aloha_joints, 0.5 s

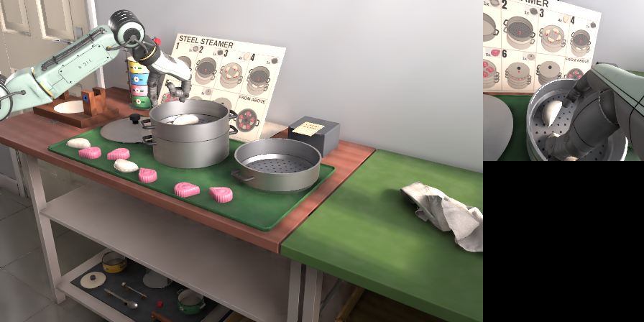R joints 46 15 104 20 -83 3, 550 -336 166, 20 25 -95, 78 -62 0, 40, tips 19 15 149, 20 95 150, 8 53 90, -14 49 79. Torso joints 763. Camera -498 -1016 558, 83 36 -43, 40 -92 1
[0.808, 0.262, 1.820, 0.343, -1.451, 0.048, 0.35, 0.019, 0.015, 0.149, 0.020, 0.095, 0.150, 0.008, 0.053, 0.090, -0.014, 0.049, 0.079, 0.763]

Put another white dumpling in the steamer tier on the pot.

[0.811, 0.162, 2.027, 0.270, -1.618, -0.254, 0.24, 0.019, 0.023, 0.148, 0.020, 0.085, 0.149, 0.008, 0.053, 0.089, -0.014, 0.048, 0.079, 0.762]
